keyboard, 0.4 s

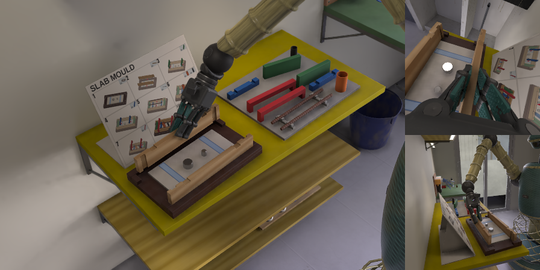R -134 1046 1156, -52 71 -48, -68 0 74, 15. Base. Camera 1141, -5 68 73, 100 7 0

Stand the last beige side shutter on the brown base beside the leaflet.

> a1 f14 x15
